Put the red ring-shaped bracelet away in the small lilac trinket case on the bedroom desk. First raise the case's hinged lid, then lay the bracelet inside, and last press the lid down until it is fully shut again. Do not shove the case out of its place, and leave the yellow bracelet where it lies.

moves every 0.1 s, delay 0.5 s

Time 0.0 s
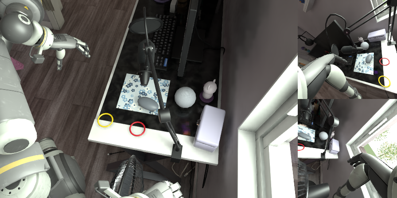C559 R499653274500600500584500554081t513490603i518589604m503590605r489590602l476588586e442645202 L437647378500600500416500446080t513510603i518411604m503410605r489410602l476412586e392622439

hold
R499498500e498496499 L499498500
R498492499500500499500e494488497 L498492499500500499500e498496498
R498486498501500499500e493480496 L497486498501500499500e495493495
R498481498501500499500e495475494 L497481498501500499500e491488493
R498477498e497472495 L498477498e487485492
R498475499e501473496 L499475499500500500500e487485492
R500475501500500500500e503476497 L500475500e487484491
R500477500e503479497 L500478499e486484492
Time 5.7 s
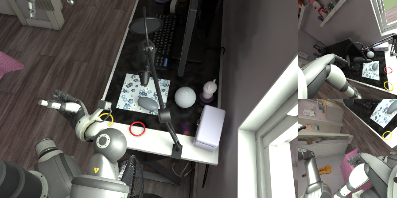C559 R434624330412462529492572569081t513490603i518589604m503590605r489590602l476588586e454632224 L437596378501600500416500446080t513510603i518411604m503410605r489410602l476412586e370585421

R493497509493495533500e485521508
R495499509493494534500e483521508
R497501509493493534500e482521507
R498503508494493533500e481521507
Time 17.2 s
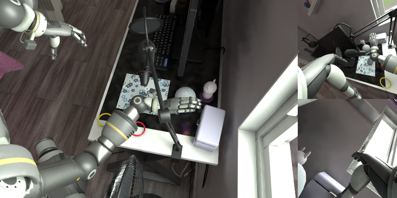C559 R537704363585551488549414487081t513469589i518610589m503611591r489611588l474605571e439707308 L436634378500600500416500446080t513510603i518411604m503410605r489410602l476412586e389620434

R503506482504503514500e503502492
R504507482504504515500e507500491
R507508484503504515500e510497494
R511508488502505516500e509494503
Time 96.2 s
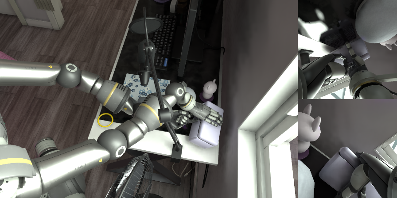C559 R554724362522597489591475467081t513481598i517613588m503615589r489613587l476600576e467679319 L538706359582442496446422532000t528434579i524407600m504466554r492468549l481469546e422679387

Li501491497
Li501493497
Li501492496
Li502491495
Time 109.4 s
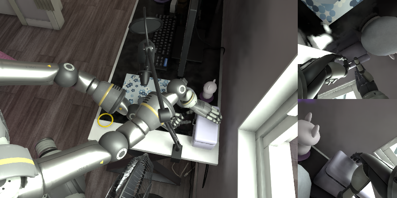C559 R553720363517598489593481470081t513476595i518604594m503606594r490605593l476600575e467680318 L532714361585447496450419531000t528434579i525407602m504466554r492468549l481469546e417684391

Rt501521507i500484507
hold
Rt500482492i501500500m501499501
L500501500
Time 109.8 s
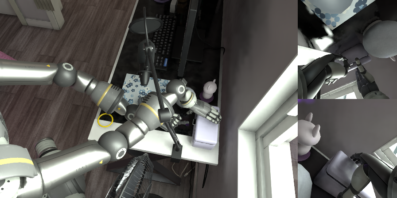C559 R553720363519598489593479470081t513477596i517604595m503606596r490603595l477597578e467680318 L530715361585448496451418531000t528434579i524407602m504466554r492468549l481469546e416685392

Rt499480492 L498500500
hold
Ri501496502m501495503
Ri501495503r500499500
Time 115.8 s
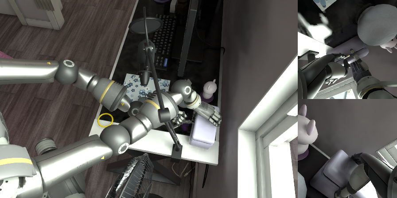C559 R555722362511599490594486468081t512495604i517597599m503594602r490597597l477591584e469674320 L534706359586449496453417531000t528434579i527394594m504466554r492468549l481469546e418681393

Re491506507 Li492539511
L501494500
Re491505507 Li492539510
Re489505509
Re491504508 Li492539510
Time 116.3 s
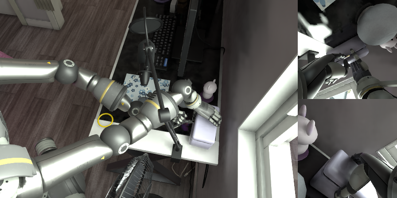C559 R556722362511599490594486468081t512495604i517597598m503594602r490597597l477591584e470674320 L535706359586449496453417531000t528434579i527394595m504466554r492468549l481469546e418681393

Re492504506
Re492503506
Re493501507 Li494531504
Re494500506 Li495531504
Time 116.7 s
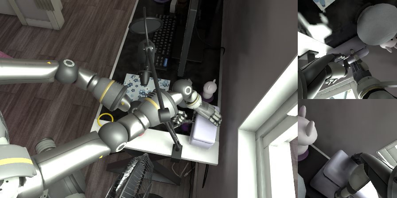C559 R556721362511599490594487468081t511495604i517597599m503594602r490597597l477591584e467674324 L535706359586449496453417531000t528434579i526396596m504466554r492468549l481469546e418681393

Re495499506
R497516498499501501500e496498505
Re497498505 Li496529504
Re497498504
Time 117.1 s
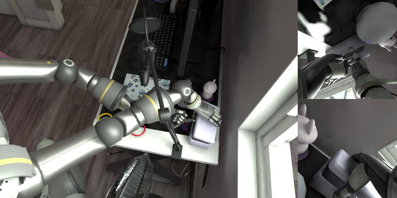C559 R555722362511599490594486468081t513492603i517599597m504594602r490599597l477592583e464673328 L535705359586449496452418531000t528434579i523407601m504466554r492468549l481469546e418681393

Re498497503 Li495528504
Re499497502 Li495528504
R496517498499501500500
R495518498499500498500e494506501 L501496500
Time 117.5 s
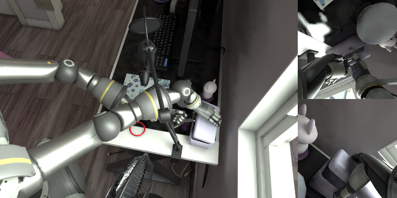C559 R556722362511599490594486468081t513492603i517599597m503594602r490599597l477592583e462671331 L535706359586449496452418531000t528434579i523408602m504466554r492468549l481469546e418681393

R495519497498500498500e494507500
R495520497498501499500 L502494500
R495521497 L502493499
R495521497498500499500 L503491499
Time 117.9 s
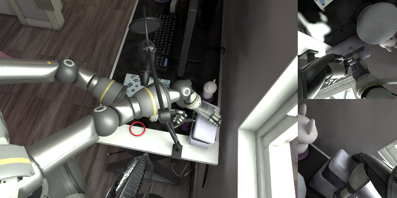C559 R556722362511599490594486468081t513492603i517599597m503594602r490599597l477592583e461668334 L535706359586449496452418531000t528434579i524408602m504466554r492468549l481469546e418681393

Li495530505
hold
hold
R495522497498501499500
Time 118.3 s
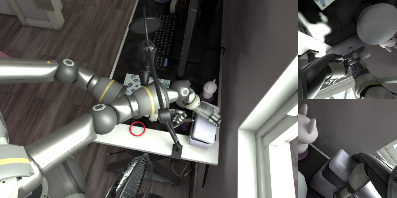C559 R555722362514598489593483468081t513492603i517599598m503594602r490599597l477592583e459668335 L534705359586449496453417531000t528434579i524407602m504466554r492468549l481469546e418681394

hold
hold
R496516498t501534501i500480507m500491502r500495502l500498501 L503499500499500495500i494532505
R497511498499500500500t500515502i500491504m500496501r500498501l500499501 L502504500498500493500
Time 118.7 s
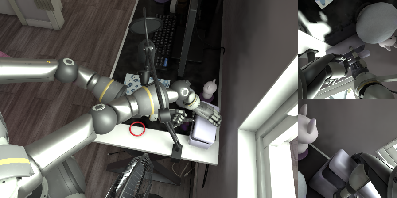C559 R555722362514598489593483468081t513492603i517599598m503594602r490599597l477592583e459668335 L534705359586450496453417531000t528434579i525405601m504466554r492468549l481469546e418680394

R499507499t500499500i500500501m500500501r500501500l500501500 L502505500498500493500i494532504
R500503500499501499500i500501500m500501500 L501503499498500493500
R501502498m500500499r500500499l500501499 L500501499498500494500i496526502
R501501496t501501501i500500499m500500499r500500499e500506496 L499501498499500496500i497524501
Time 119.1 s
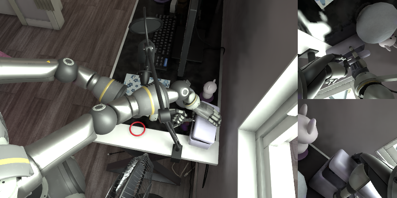C559 R555722362514598489593483468081t513492603i517599598m503594602r490599597l477592583e459668335 L534705359586450496453417531000t528434579i525404601m504466554r492468549l481469546e418680394

R502497496499501498500t500501500i500501498m500501498r500501498e498507497 L500501499499500497500i498519500
R502492497t499500500i500497502m500499500r500499500l499499500e496506500 Li499511500
R500487498499501496500t499505501i500495503m500497501r500499500e493505502 L499500501499500499500i501498500
R499483499498502494500t500509502i500493504m500497502r500501500e492506502 L498501501499500498500i503482499
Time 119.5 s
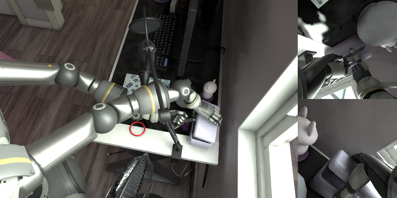C559 R556721362513599490593484468081t512488602i517602597m503596602r490601596l477592583e459667336 L535707359582443497447422532000t528434579i522417604m504466554r492468549l481469546e418683390

R499486498498503493500t500510502i500494503m500497501r500501500e492508501 L500499500499500497500i504480498
R499492497498503493500t500508502i500496502e492509501 L501498499499500498500i503484497
R498495499498502493500t500505501r500499501e493509500 L501497500500500498500i502490498
R496497500498502494500e495508499 L500497500500500498500i501493498
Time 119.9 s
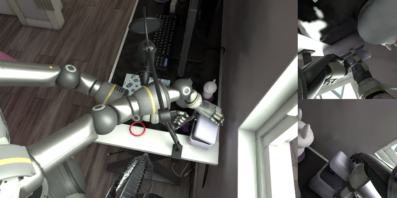C559 R557718361514598489593483467081t513487602i517602596m503598600r490602595l477591583e459669336 L535706359579439498443425534000t528435580i519435606m504466554r492468549l481469546e419683389

R497501500498502496500r500498501e497507498 L501498499
R498503500499502498500r500498501
Ri500499500
Rt500501500l500502499e501504497
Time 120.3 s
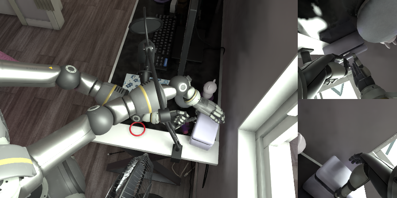C559 R557712360523596486589473465081t513496604i517595600m503595601r490602595l477589585e455672337 L535705359577436498440428535000t528434579i523415604m504466554r492468549l481469546e420682388

Rm500499501 L500500500
Rt500489498i501504499m500502501r500499501l500498502
Rt500492499i501501501m500499502r500496503l500494503
Rt500497500i500496503m500495503r500492505l500492505
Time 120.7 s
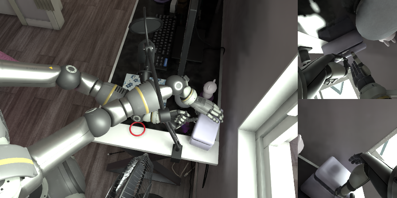C559 R555712360529594482586466463081t513499605i517594601m503594601r490601596l477589585e453675336 L536703359576435498439429535000t528434579i524408602m504466554r492468549l481469546e420682387

Rt500506501i500491505m500491503r500490505l500493504 L500500500
Ri500489504m500489502r500489503l500496502
Ri500489502m500490501r500489501l500496502
Rt500501500i500491501m500490500r500489500l500497501
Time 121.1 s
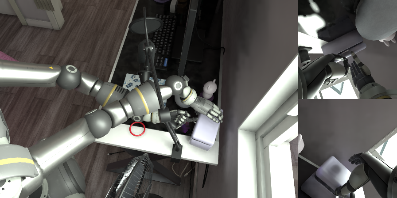C559 R555712360529594483586466462081t513498604i517594600m503594602r490600596l477590584e454676335 L536703359576435498439429535000t528434579i524408602m504466554r492468549l481469546e420682388

Rm500495500r500494500l500497501
Rt500502500i500495500m500495500r500494500
Rt500504500m500496500r500495500
Rt500504500i500496500m500497500
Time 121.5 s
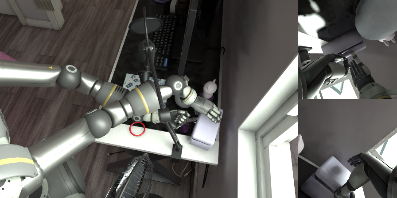C559 R555712360529594483586466462078t513497605i518588605m503587605r490589602l477581589e454676335 L536703359576435498439429535000t528434579i524408602m504466554r492468549l481469546e420682388

Rt500501500
Rt500503500r500496500l500497501
R500500500t500505501i500498500m500499500r500496500l499497501
R500500501t500503500i500501500m500501500r500499501l499499500 L497501502
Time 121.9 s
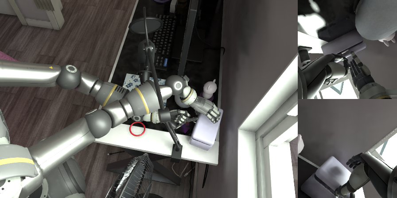C559 R555712360529594483586466462066t513499605i518577605m503577605r490578602l477577591e454676335 L536703359576435498439429535000t528434579i524408602m504466554r492468549l481469546e420682388

R499499502t500497500i500505500m500505500r500506501l499505498 L493501504500500501500
R500497503500499500500t500493499i500508500m500508500r500510500l500509497e502502498 L491504506500500502500
R501496503i500507500r500509500e503502496 L492507506501500504500
R502498501500499500500t500496500e502502497 L496511504501500505500
R501497501e501501498 L499512502501500505500
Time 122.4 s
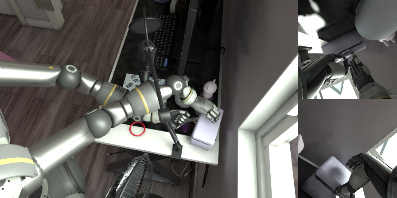C559 R555712360529594483586466462060t513502605i518574605m503575605r490573602l477574592e454676335 L536703359576435498439429535000t528434579i524408602m504466554r492468549l481469546e420682388

R500498501500499500500e501502497 L502513501502500504500
Re501501497 L505511500502500503500
R500500500 L508507498501500503500
L509503497
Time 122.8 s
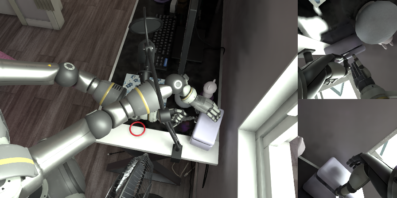C559 R555711361529594483587466463071t513498604i518581606m503581605r490581602l477582589e454676335 L532705361578437498442426534000t528434579i524408602m504466554r492468549l481469546e417684392

L508501497
L506500498
hold
hold
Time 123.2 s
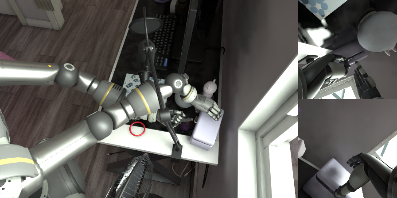C559 R556710362530594483587466464074t513496605i518583606m503582605r490583603l477583589e455677334 L533710362582442497446422532000t528434579i524408602m504466554r492468549l481469546e417684391

hold
hold
hold
R500499500 L499499500
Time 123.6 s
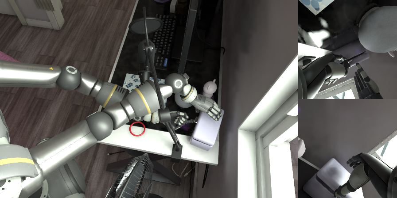C559 R556710362530594483587466464074t513496605i518583606m503582605r490583603l477583589e455677334 L537711360582444497447421532000t528434579i524408602m504466554r492468549l481469546e421682387

hold
R500499500
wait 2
L500497500
L500493500
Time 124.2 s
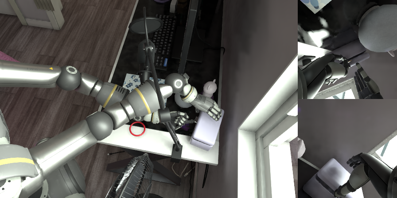C559 R556709362530594483587466464074t513496605i518583606m503582605r490583603l477583589e455677334 L537711360583444497447421532000t528434579i524408602m504466554r492468549l481469546e420683387

L501492500500500499500
L501493499499500498500
L501492498499500497500
L502490498499500496500
L502490499499500495500
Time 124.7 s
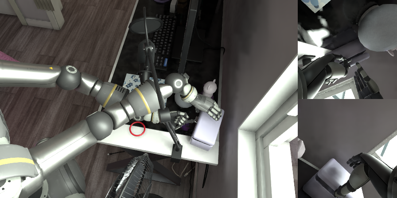C559 R556709362530594483587466464074t513496605i518583606m503582605r490583603l477583589e455677334 L537710360583444497447421532000t528434579i524408602m504466554r492468549l481469546e420683387

Rt500501500i500499500m500498500l500499501 L502491499499500496500
R502500499500501499500t500504500i500496500m500495500r500496500l500496502 L502491499499500496500
R504500498i500496500m500495500l500496502 L503492499499500496500
R505500497500501499500t500504500i500496500m500495500l500496502e507501494 L502495499499500497500
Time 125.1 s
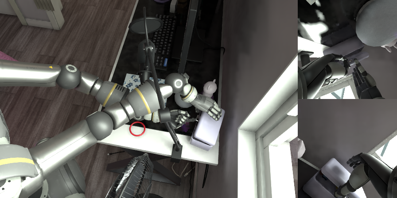C559 R556709362530594483587466464074t513496605i518583606m503582605r490583603l477583589e455677334 L537706360581441498445424533000t528434579i524408602m504466554r492468549l481469546e420682388

R504500497500501498500t500504500i500496500m500496500r500496500e507502493 L502496499
R504501497500501498500i500496500e506501494
R504500498500501498500i500499500m500499500r500496500e505500496 L500499500
R503500498500501499500t500507500i500497500m500498500e505500497
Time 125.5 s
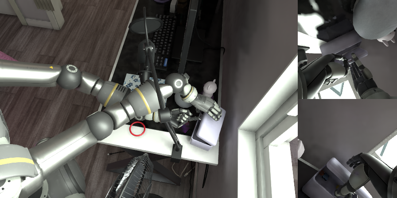C559 R556709361530594483586465464069t513499605i518580606m503579605r490581603l477580590e455677334 L538702360577436499440428535000t528434579i524408602m504466554r492468549l481469546e421681387

R503499499500501499500t500501500i500499500m500499500e504500497
Rt500502500m500499500
Rt500498500m500501500
hold
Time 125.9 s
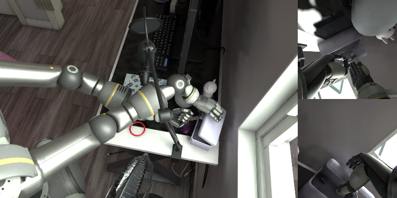C559 R558709360533593482585463462060t513503605i518575606m503575605r490577603l477577591e458677331 L538700359575434499439429535000t528434579i524408602m504466554r492468549l481469546e422680386

hold
R501496498500501499500
R502493497500501498500
R503490497499502496500e504501496
